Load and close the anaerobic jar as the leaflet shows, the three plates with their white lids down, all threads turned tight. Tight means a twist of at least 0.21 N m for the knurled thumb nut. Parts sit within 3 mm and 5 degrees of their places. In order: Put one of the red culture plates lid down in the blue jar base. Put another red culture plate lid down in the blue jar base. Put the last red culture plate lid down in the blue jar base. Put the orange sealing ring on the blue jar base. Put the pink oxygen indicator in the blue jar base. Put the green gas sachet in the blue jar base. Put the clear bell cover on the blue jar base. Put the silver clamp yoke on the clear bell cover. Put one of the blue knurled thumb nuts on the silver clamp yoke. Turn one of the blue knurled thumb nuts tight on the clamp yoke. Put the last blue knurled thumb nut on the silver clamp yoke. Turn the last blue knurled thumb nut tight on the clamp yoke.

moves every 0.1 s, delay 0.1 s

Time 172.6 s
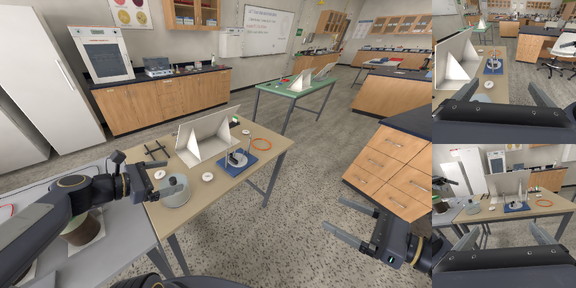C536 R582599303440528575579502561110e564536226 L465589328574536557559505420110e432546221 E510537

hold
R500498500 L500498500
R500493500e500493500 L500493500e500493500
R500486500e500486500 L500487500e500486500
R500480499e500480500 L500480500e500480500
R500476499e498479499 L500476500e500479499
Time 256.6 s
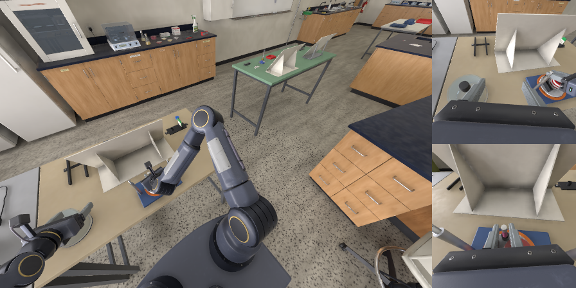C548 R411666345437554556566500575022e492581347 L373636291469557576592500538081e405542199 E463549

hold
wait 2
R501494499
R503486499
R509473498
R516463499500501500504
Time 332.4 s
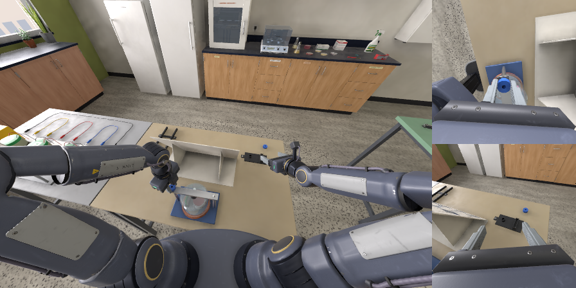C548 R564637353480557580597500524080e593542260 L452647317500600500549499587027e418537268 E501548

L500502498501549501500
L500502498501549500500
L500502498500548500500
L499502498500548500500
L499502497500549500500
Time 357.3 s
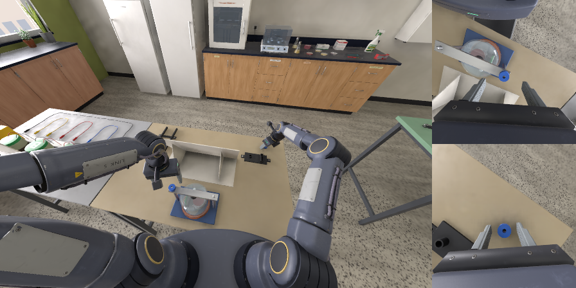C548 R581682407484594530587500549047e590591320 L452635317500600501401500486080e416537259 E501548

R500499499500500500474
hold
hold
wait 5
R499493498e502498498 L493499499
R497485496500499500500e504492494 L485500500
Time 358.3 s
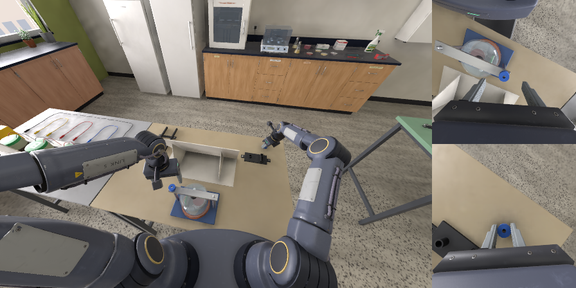C548 R581682407483594529587500549028e590592320 L452635317500600500401500486080e416537259 E501548

R492475487501496500500 L472500500
R485470476500493500500 L462499500
R476472462500488500500 L456499499
R469478453500485500500 L457499499
R465482447500483500500 L465500500
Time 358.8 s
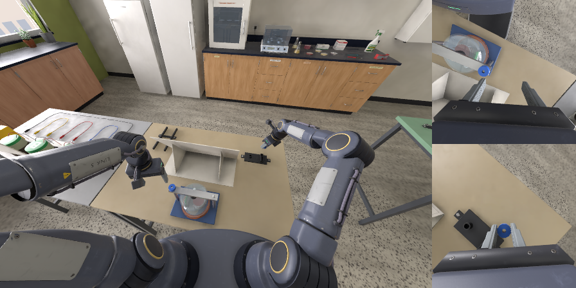C548 R574670396480594528580499560028e593579313 L435635318501600500401501486080e419535253 E501548

R464483446499483500500 L478499500
R464483446499482500500e504473474 L490500500
R465483447499482501500 L497499499
R465483446499483501500
R465483445499483500500
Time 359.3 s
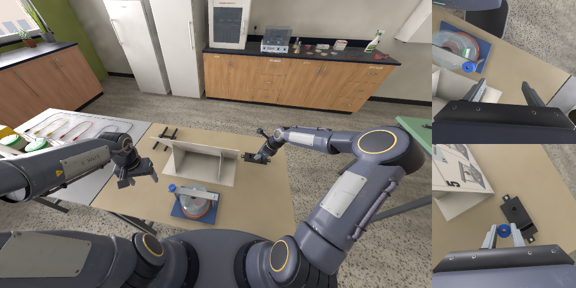C548 R556662369473594520558499581028e595562299 L427635318500600500401500486080e420534251 E501548

R464483446500482500500
R464483445499482500500e497481476
R464482447499482501500
R463482448499482501500
R461481451499481500500
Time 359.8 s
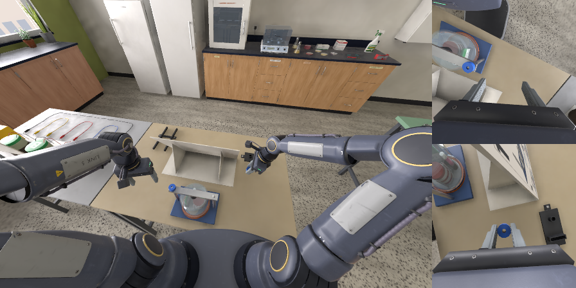C548 R537653342468594511531499595028e592551286 L427635318500600500401500486080e420534252 E501548

R459480452499479500500
R456478457499477501500
R453477459499476501500e491495500
R452478464500476500500e491499509
R453480468500476500500
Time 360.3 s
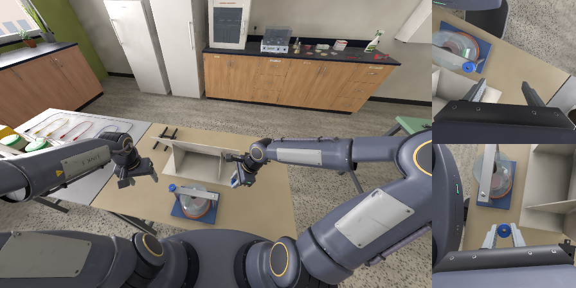C548 R515642320467594498493500600028e587544280 L427635318500600501401500486080e420534252 E501548

R462488475500480501500
R474498483499486501500
R486504491
R495505496500497500500
R500505498
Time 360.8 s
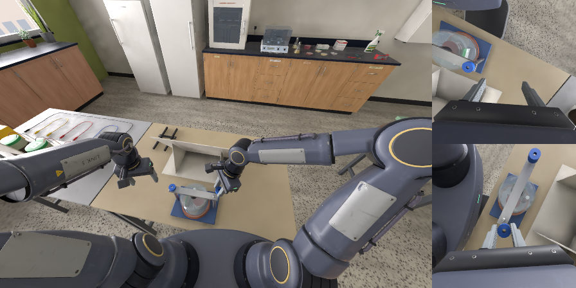C548 R501640310468594489467500594028e581546288 L427635318500600501401500486080e420534252 E501548

R501504499
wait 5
R501500499
hold
hold
hold
hold
R497500498
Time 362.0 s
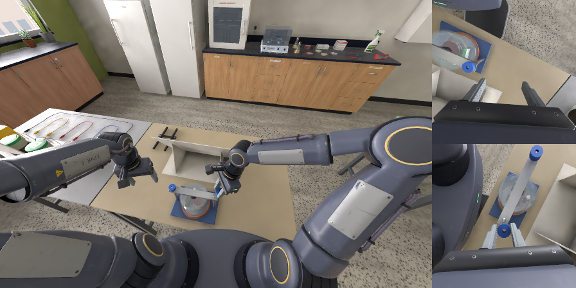C548 R501641310468594489467500594028e581546289 L427635318500600501401500486080e420534252 E501548

R495500497
R494500497
R495500497500500501500
R495500497
R494500497
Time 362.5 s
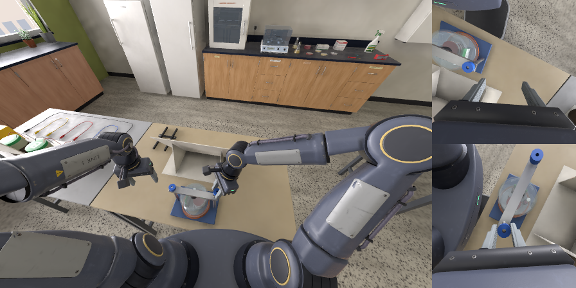C548 R499642309468594489467500594028e580546290 L427635318500600501401500486080e420534252 E501548

R494501497
R495501498
R496501498
R498501498
R499502499
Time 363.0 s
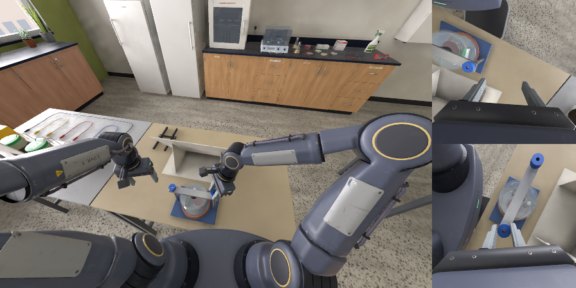C548 R496642309468594489466500594028e578547292 L427635318500600501401500486080e420534252 E501548

R500504499
R501505499
R501506499
R501507499
R500505499
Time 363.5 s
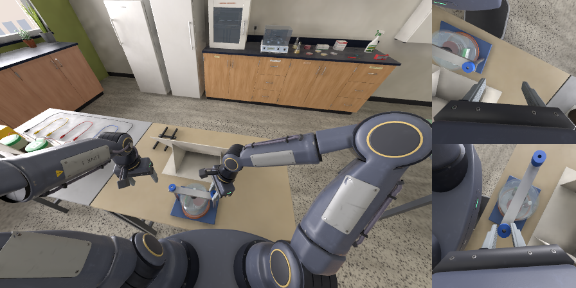C548 R496645309468594488467500594028e577547294 L427635318500600501401500486080e420534252 E501548

R500502499
R500501499
hold
hold
R500499499
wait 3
R500500499500500500510
hold
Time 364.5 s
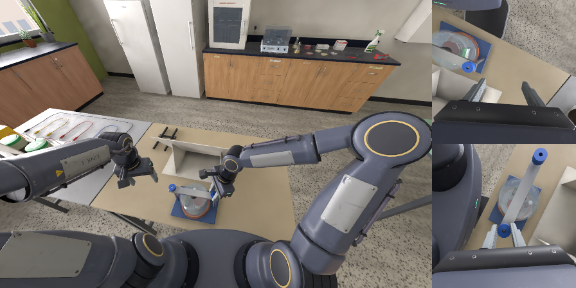C548 R496646309468594489467500594028e576548294 L427635318500600501401500486080e420534252 E501548

L500500499
hold
hold
R501500499501500496500
R502501500503500492500
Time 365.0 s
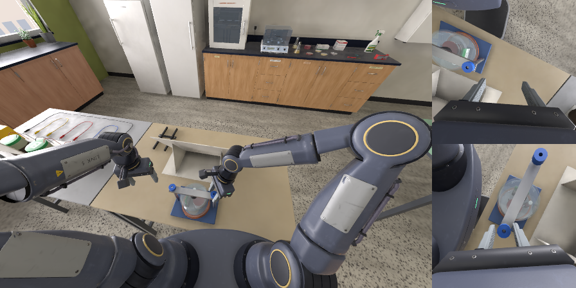C548 R496646309468594489467500594038e576548294 L427635318500600501401500486080e420535252 E501548

R503501500505500485500
R504501500507500480500
R503500500508500481500
R503500500506500485500
R503499500503500492500
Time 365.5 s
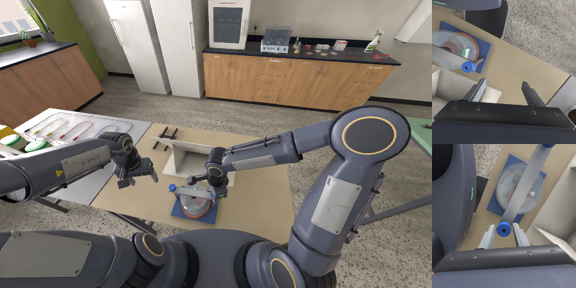C548 R497646309495600498466500594038e564544294 L427635318500600501401500486080e421534252 E501548

hold
hold
hold
R500500498500478500500e505506508
R500500499500455500500
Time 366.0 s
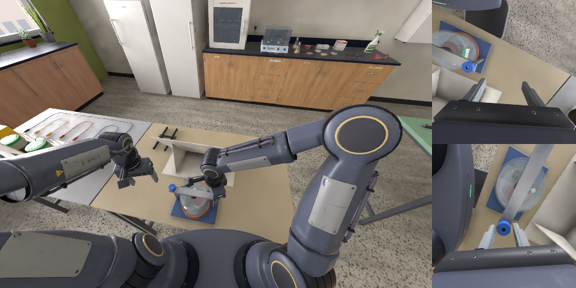C548 R497646309500600500464500593038e560543295 L427635318500600501401500486080e420535252 E501548

R501500499500444500500
R501499499500444501500e510512514
R500500498500443501500
R501500499500443500500
R500500499500443500500e509516516
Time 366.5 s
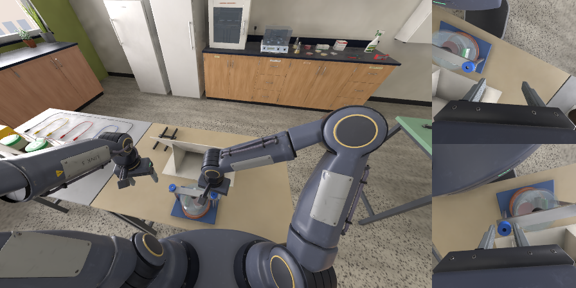C548 R497647309500600500403500522038e565549301 L427635318500600501401500486080e420535252 E501548

R500499499500443500500
R501500499500444500500
R501500499500443500500e508518515
R501500499500442500500
R500499499500444500500e507521516
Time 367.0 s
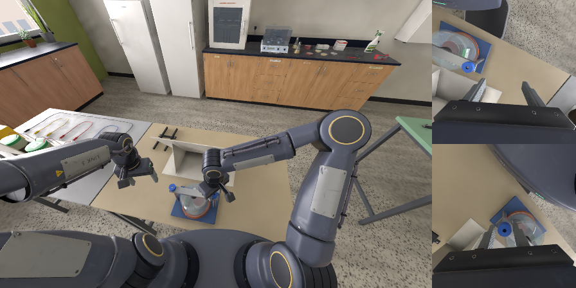C548 R497647309500600500430500428038e569557309 L427635318500600501401500486080e420534252 E501548

R500499499500444500500
R500500499500444500500
R501500499500444500500e505520514
R501500499500443500500
R501500499500443500500e504523514
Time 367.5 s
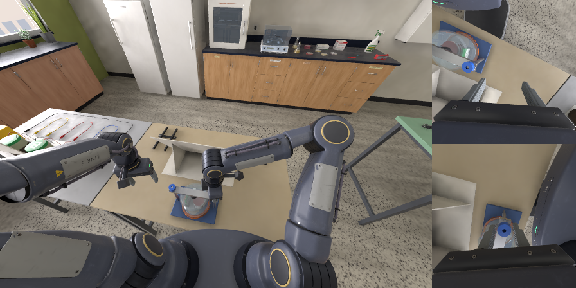C548 R497647309500600500524500403038e572567316 L427635318500600501401500486080e421535252 E501548

R500500499500444500500
R500499499500444500500
R500499499500444501500e502521510
R501500499500444501500
R501500499500444500500e500523510
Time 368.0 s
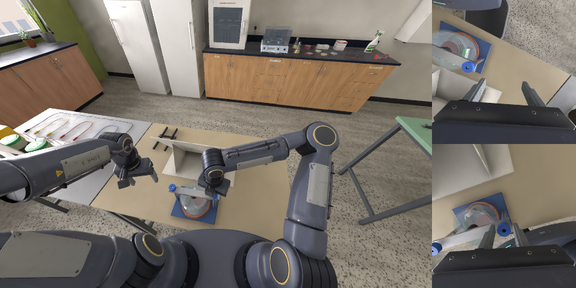C548 R497647309500600500595500468038e574578322 L427635318500600501401500486080e421534252 E501548

R500499499500443500500
R500500499500444500500e498522509
R501500499500443500500
R501500499500443500500
R500499499500443501500e498519506
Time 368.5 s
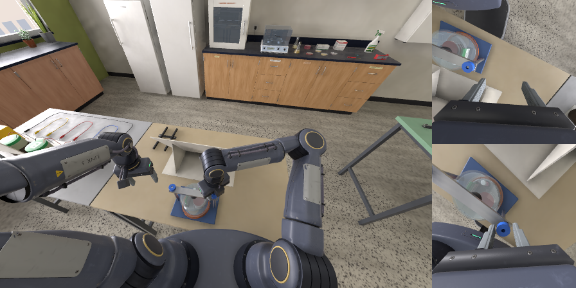C548 R497647309500600499578500563038e573589327 L427635318500600501401500486080e420534251 E501548

R500499499500446501500
R500500499500465500500
R501500499
R501500498500498500500
R501499499500500500476
